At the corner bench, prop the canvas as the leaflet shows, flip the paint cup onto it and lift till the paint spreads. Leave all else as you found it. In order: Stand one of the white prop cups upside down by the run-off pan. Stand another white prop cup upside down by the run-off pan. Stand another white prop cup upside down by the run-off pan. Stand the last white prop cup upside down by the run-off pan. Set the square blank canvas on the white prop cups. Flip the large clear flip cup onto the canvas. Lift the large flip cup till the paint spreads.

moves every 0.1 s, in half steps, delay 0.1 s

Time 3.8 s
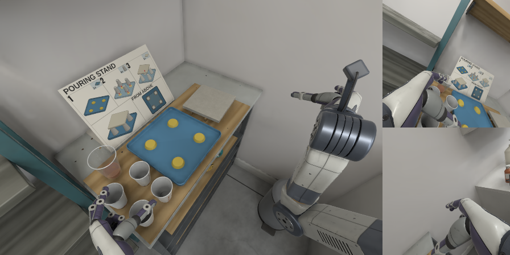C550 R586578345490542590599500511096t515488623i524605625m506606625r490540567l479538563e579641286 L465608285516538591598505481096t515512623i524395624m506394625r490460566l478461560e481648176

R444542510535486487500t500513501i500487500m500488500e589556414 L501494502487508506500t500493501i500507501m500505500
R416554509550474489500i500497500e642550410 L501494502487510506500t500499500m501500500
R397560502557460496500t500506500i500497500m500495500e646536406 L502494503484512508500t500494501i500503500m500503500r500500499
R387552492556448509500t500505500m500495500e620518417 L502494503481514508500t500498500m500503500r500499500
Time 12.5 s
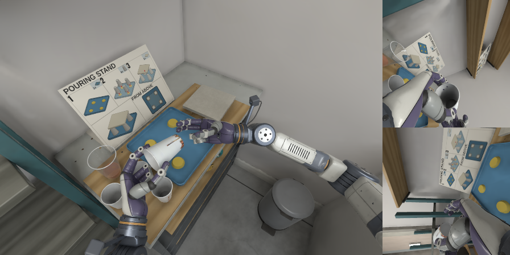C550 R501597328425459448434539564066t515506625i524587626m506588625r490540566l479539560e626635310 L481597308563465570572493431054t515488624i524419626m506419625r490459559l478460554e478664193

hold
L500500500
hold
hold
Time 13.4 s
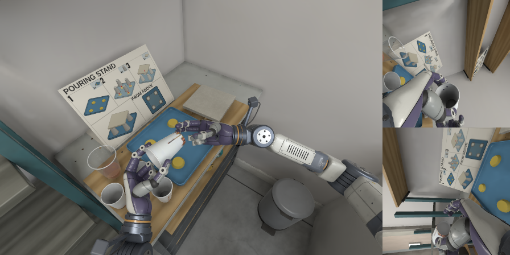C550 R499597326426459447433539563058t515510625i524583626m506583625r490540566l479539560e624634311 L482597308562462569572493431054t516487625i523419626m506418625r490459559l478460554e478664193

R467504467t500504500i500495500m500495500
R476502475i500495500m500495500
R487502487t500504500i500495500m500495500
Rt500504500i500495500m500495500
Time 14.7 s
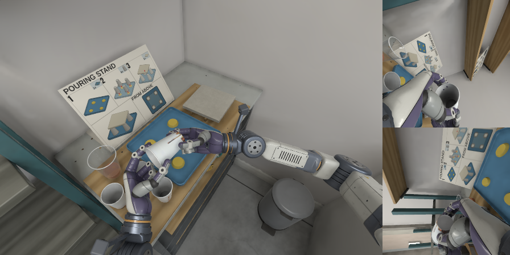C550 R492598320426459447433539563040t515517624i524572625m506573626r490540563l478539557e622632313 L481597308562462569572493431053t516487625i523419626m506419625r490459559l478460554e478664193

Rr500501498 Lt500498500i500501500m500501500
Lt501500500i500499500m500499500e493498497
Lt501502500i500498500m500498500
Lt500504500i500495500m500496500
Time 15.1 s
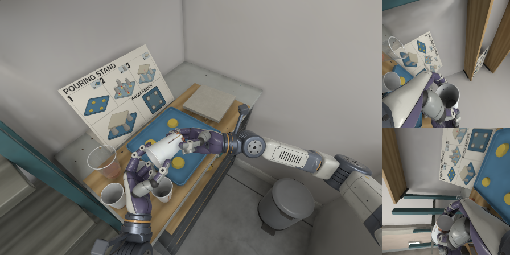C550 R492598320426459447433539563040t515517624i524571626m506573626r490541561l479540555e622632313 L481597308562462569572493431055t516488625i523418626m506418626r490459559l478460554e477664193

Rt501506499m500497499r500500499l500500499 Lt500511500i500490500m500490500r500500502l500500502
Lt499512500i500489500m500489500r500501504l501501503
Lr500501505l501502503
Lr500501504l501501503
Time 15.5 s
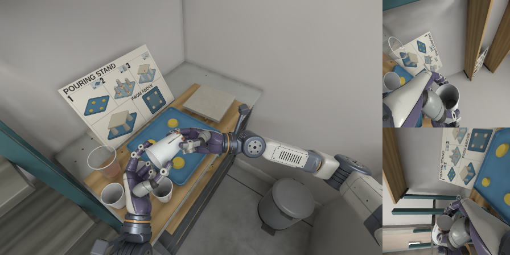C550 R492598320426459447433539563040t515517624i524571626m506573625r490541560l479540554e622632313 L481597308562462569572493431076t515499625i523408626m506408626r490459562l479460556e477664193

Rt500507500i499497499r500501499 Ll500500502
Lr500500502
Ll500500501
R501500502 Ll500500501
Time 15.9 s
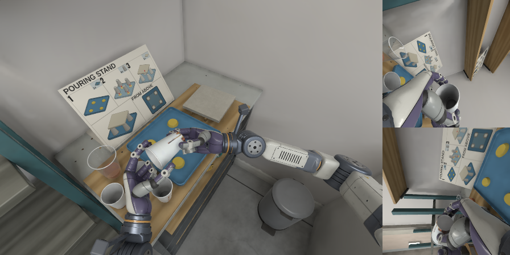C550 R492598320426459447433539563040t515517625i524571625m506573625r490542560l479540554e622632313 L481597308562462569572493431080t515501625i523406626m506406625r490460565l479461558e477664192

L499500498l500500501
hold
R509500511 L489500490
R522500531503500498500 L474500474498500501500
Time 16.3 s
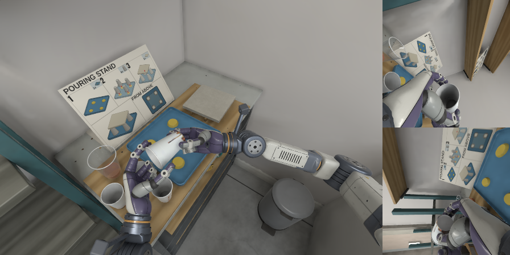C550 R493598320426459447433539563040t515517625i524571625m506573625r490542560l479540554e622633313 L481597308562462569572493431080t515501625i523406626m506406625r490460566l479461559e477664192

R521500555512500490500 L462502470490502511500e430474457
R507498577525500476500 L461506484481506526500
R491496589533502467500 L464508504475510538500
R482498593537502462500 L469510515469510541500
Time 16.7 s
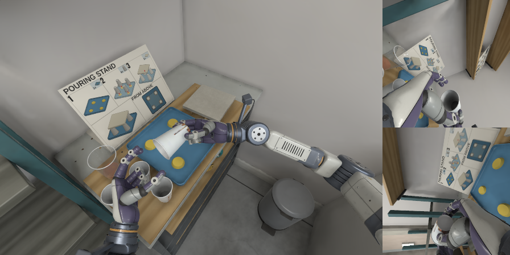C550 R495598332422473443437539568040t515517625i524571625m506573625r490542560l479540554e621628316 L475598303568476570571496430080t515501625i523406626m506406625r490460566l479461559e458654185

R478498588537502462500 L475510521468510542500
R479496585537504462500 L481510522469510541500
R479496585537504462500 L480508520471510543500
R475498583537504462500 L480508520471510543500
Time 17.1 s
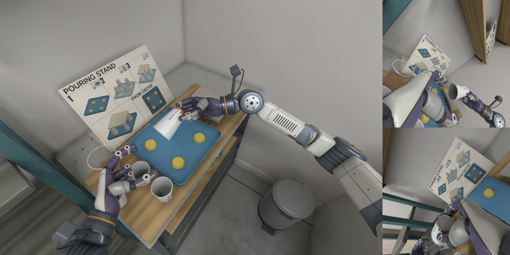C550 R491599350419510442448535578040t515517625i524571625m506573625r490542560l479540554e610616324 L470602308574511566566500425080t515501625i523406626m506406625r490460566l479461559e442638187

R475498583539504461500 L479508523469510544500
R475498583540504462500 L482510524468510542500
R475500583538502463500e429434515 L484508523469510541500
R474502578537502462500e426430510 L484510523469510541500
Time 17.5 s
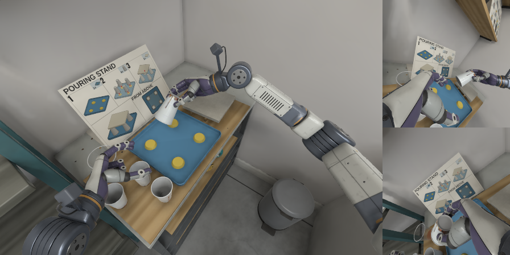C550 R486600367426545451458525587040t515517625i524571625m506573625r490542560l479540554e596603329 L466605312570547554560503420080t515501625i523406626m506406625r490460566l479461559e436623195

R476508573535504463500 L482510524471508543500
R476518566535504466500 L485510524471508543500
R478536557534504468500 L487514525469510541500
R481556548533502469500 L487522525471510540500
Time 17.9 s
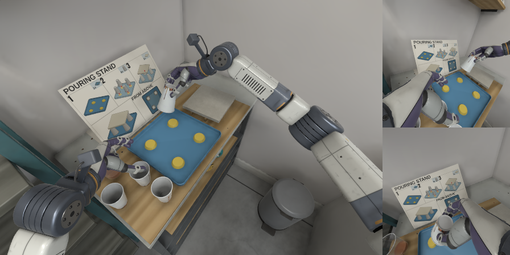C550 R482604383440573466464513592040t515517625i524571625m506573625r490542560l479540554e581593328 L462608316555575537554502416080t515501625i523406626m506406625r490460566l479461559e435611206

R486578533528502473500 L488540522475508535500
R491594515522502479500 L491564515481506526500
R494592502516502485500 L497574509488504518500
R496574498512502490500 L498568504
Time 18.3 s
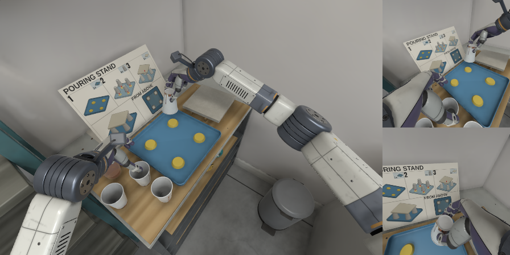C550 R481620389454587481466503594040t515517625i524571625m506573625r490542560l479540554e577597327 L459619319538590521549500413080t515501625i523406626m506406625r490460566l479461559e437608212

R499546498 L500544500
R499522498503500498500 L501522497
L500504500
hold
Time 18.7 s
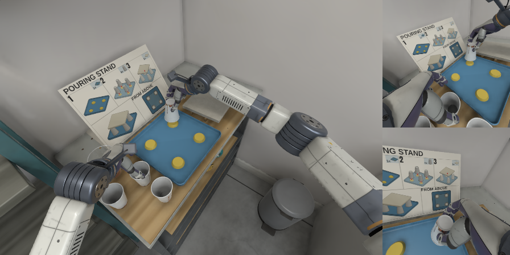C550 R480628389458589485467500594040t515517625i524571625m506573625r490542560l479540554e577599327 L459626319536591520549500413080t515501625i523406626m506406625r490460566l479461559e437611211

hold
R498508501 L500514500
R498514504501500497500 L500528500
R497524507e492498498 L499542498e500516488
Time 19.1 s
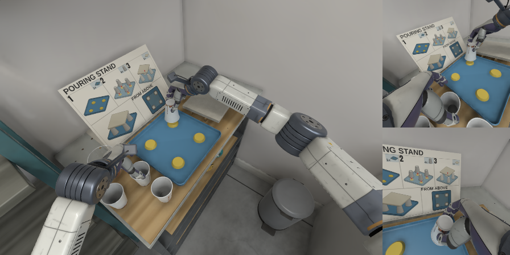C550 R480630389458590485467500594040t515517625i524571625m506573625r490542560l479540554e577600327 L459629319536591520549500413080t515501625i523406626m506406625r490460566l479461559e438613210

R497528507501500494500 L499544498503498501500e499516487
R500528504 L499544498
R498524501 L500540500500500500500
R500518500 L500530500
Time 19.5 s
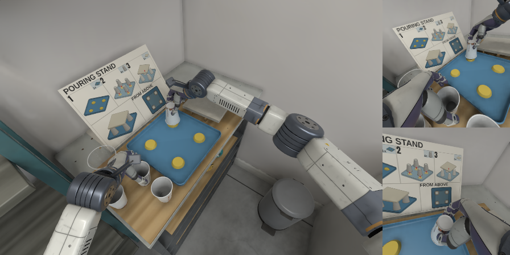C550 R480635390461591486467500594040t515517625i524571625m506573625r490542560l479540554e575601326 L458638319536591521549500413080t515501625i523406626m506406625r490460566l479461559e438616208

R500514500 L500524500
L500512500
hold
hold
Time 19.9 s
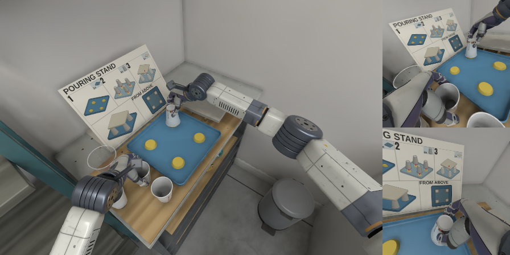C550 R480637390460591486467500594040t515517625i524571625m506573625r490542560l479540554e575601326 L458641319536591521549500413080t515501625i523406626m506406625r490460566l479461559e438618208

L500500500
R500502500
R498506501
R500510500
R500510500
R500510500
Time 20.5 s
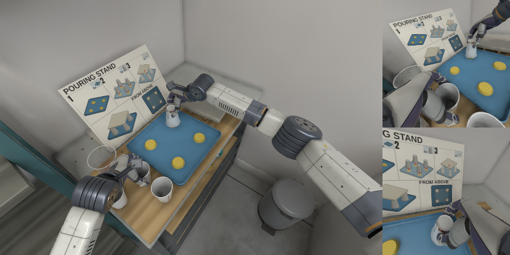C550 R480638390460591486467500594040t515517625i524571625m506573625r490542560l479540554e575602326 L458641319536591521549500413080t515501625i523406626m506406625r490460566l479461559e438618208

R500510500
R500510500
R500510500
R500510500
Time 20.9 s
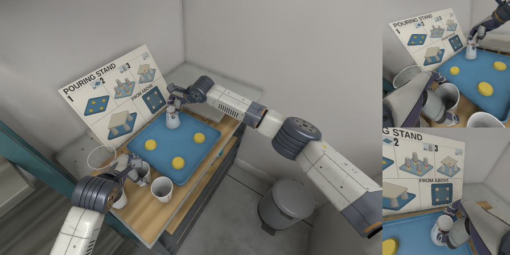C550 R480640390460591486467500594040t515517625i524571625m506573625r490542560l479540554e575603326 L458641319536591521549500413080t515501625i523406626m506406625r490460566l479461559e438618208

R500510500
R500500500
hold
hold
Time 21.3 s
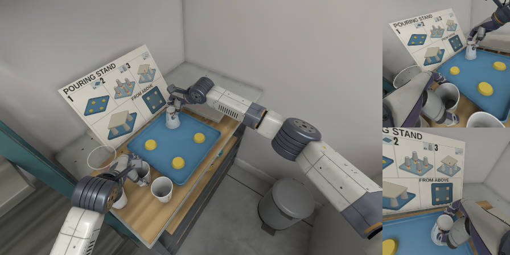C550 R480641390460591486467500594040t515517625i524571625m506573625r490542560l479540554e575603326 L458641319536591521549500413080t515501625i523406626m506406625r490460566l479461559e438618208

R500500500
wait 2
Rt500503500i500498500m500498500 Lt500496500i500503500m500505500
Rt501500500i500500501m500499500
Rt500498500i500502500m500502500 Lt500496500i500503500m500505500
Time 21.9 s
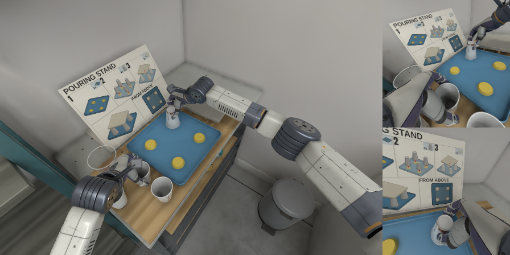C550 R480641390460591486467500594040t515517625i524572625m506573626r490542560l479540554e575603326 L458641319536591521549500413076t515499625i523407626m506408625r490460566l479461559e438618208

Rt500496500i500504500m500504500 Lt500496500i500503500m500505500
Rt500490499i500513499m500512499r500499502l500500501 Lt500496500i500503500m500505500
Rt500489500i500514500m500513500r500498503l500500502 Lt500496500i500503500m500505500
Rt500493500m500509500r500499505l500500503 Lt500496500i500503500m500505500
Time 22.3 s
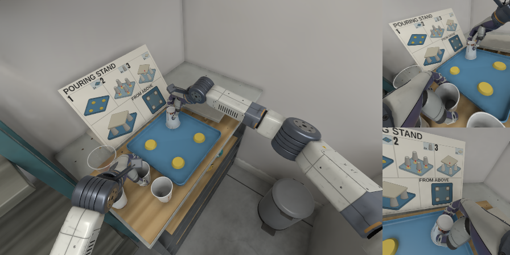C550 R480641390460591486467500594055t516510624i524580625m506581625r490541561l478540555e575603326 L458641319536591521549500413067t515495625i523411626m506415626r490460566l479461559e438618208

Rl500500502 Lt500496500i500504500m500505500
Rr500500502l500500502 Lt500496500m500505500
Rt500501500r500500502 Lt500496500i500504500m500505500
Lt500501500i500504500m500501500
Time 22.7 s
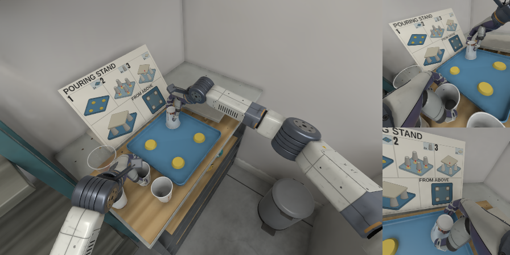C550 R480641390460591486467500594067t515505625i524587626m506587625r490540565l478540558e575603326 L458641319536591521549500413058t515491625i523415626m506420626r490460566l479461559e438618208

Rl500499501 Li500504500
Rl501499502 Li500504500
Rl501499501 Li500505500
Li501505500
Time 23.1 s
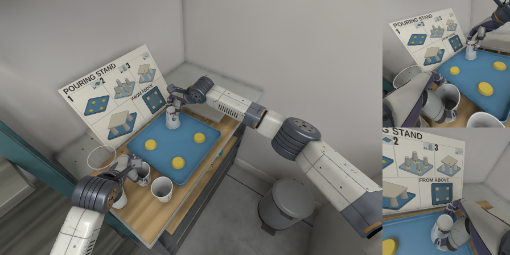C550 R480641390460591486467500594066t515506625i524587626m506587625r490540566l479539559e575603326 L458641319536591521549500413057t515492625i523420626m506420626r490460566l479461559e438618208

Li500505500
Lt500497500i500501500m500502500
Lt500492500i500502499m500504499r500500498l500500498
R502486499497500502500 L500486500502500499500m500503499r500500497l501500497
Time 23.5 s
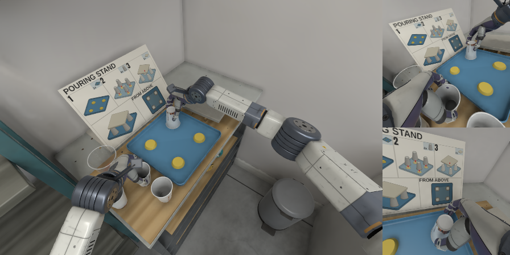C550 R480641390460591486467500594066t515506625i524587626m506587625r490540566l479539559e575603326 L458641319536591521549500413055t515492624i524423626m506421626r490460566l479461559e438618208

R502462499494500506500 L500460500504498495500i500503499m500503499
R504430495487500513500 L499422498508498490500t501494500i499504500r500500497l501499497
R509406485480500520500 L500388496511496484500r500500497
R517406468472498530500 L503378493515496476500
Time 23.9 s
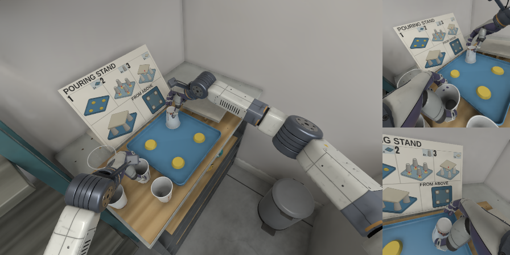C550 R480631389455587480467504594066t515506625i524587626m506587625r490540566l479539559e577600327 L458630319540588524550501413053t515490625i524423625m506422625r490460562l479460556e437614208

R526430448468498535500 L512390490524494468500r499499498l500499499
R530458436463498538500e584532508 L519420485529490460500e493518467
R531470430463498538500 L522450483531490456500e496538457
R529476427463498538500 L524472482533490455500
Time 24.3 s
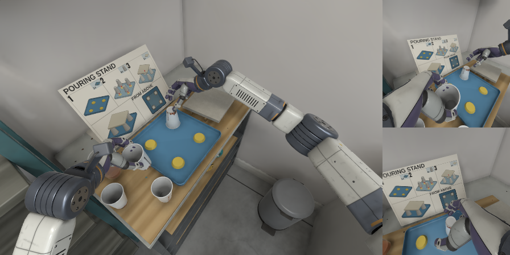C550 R484617378436567462463517592066t515506625i524587626m506587625r490540566l479539559e593605328 L462609317557571541555503417053t515490625i523423626m506422625r490459560l479459554e435616203

R531478423460498538500 L526484481533490455500
R531478423460498538500 L529490482533490455500
R530476426461496539500 L530492483533490455500
R529478424461496539500 L531492482532490453500
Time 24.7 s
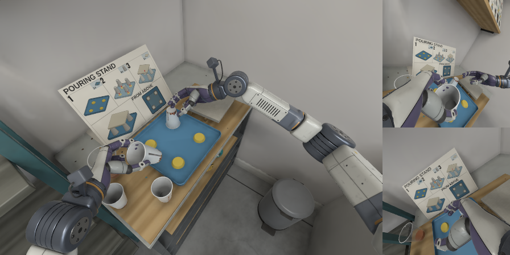C550 R490610362422536448457529585066t515506625i524587626m506587625r490540566l479539559e608614325 L468605314571539558562503422052t515490625i523423626m506422625r490459560l479459554e439630194

R527478423463498538500 L532492484533490455500
R527480423463498538500 L532494484533490455500
R526478422461498539500e555542467 L533494485533490455500
R526480422461498539500e550542463 L533492485533490455500
